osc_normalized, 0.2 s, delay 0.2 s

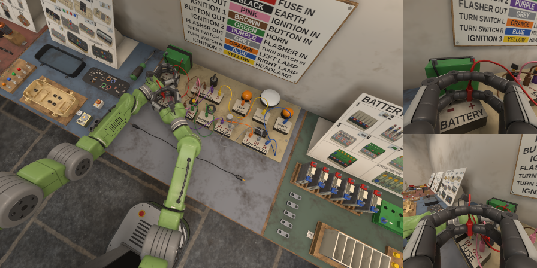R 683 117 144, 59 81 -4, 81 -59 0, 0, tips 18 -7 131, 18 5 131, -18 11 130, -18 -12 130. L 836 158 70, 95 -31 -4, -31 -95 -1, 0, tips 18 7 131, 18 -4 131, -18 -11 130, -18 11 131. Base. Camera 393 -211 790, 29 16 -94, 46 -89 -1

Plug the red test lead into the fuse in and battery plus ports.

[0.000, 0.000, 0.000, 0.000, 0.000, 0.000, 1.00, 0.000, 0.000, 0.000, 0.000, 0.000, 0.000, 0.000, 0.000, 0.000, 0.000, 0.000, 0.000, 0.010, 0.001, 0.025, -0.001, -0.009, -0.001, 1.00, 0.002, 0.009, 0.005, 0.000, -0.010, 0.011, 0.000, -0.013, 0.010, 0.000, 0.012, 0.007, 0.000, 0.000, 0.000]
